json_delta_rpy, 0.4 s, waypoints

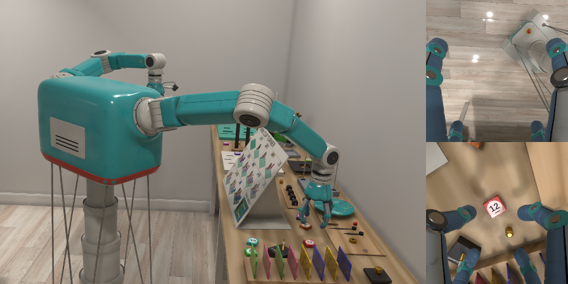R 268 -712 97, 1 1 -100, -50 -87 -1, 64, tips 0 -39 123, 38 0 123, 0 38 123, -39 0 123. L 378 109 278, 1 0 -100, -5 -100 0, 126, tips 0 73 123, 73 0 123, 0 -73 123, -73 0 123. Base. Camera -838 -1112 665, 77 57 -29, 61 -79 6

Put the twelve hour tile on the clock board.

{"right": {"position": {"x": -1.2, "y": -1.8, "z": -83.3}, "rotation": {"roll": -0.1, "pitch": -0.2, "yaw": -0.7}, "thumb": {"thumb_x": 0.0, "thumb_y": -0.1, "thumb_z": 0.1}, "index": {"index_x": 0.1, "index_y": 0.0, "index_z": -0.1}, "middle": {"middle_x": 0.0, "middle_y": -0.2, "middle_z": 0.1}, "ring": {"ring_x": 1.0, "ring_y": 0.0, "ring_z": 0.0}}, "left": {"position": {"x": 0.1, "y": 0.2, "z": -0.2}, "rotation": {"roll": 0.0, "pitch": 0.1, "yaw": 0.0}}, "base": {"forward": -0.1, "left": 0.0, "turn_left": 0.0}}
